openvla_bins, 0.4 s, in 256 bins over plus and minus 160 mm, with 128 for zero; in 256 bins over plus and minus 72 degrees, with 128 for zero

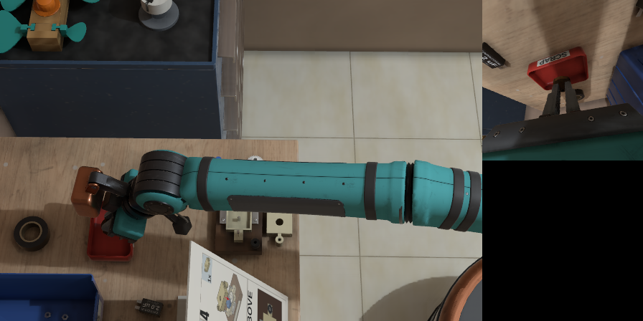R -230 108 1419, -50 33 80, -14 88 -45, 11. Camera 1363, -2 -46 -89

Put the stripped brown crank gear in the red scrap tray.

126 137 145 128 128 128 1
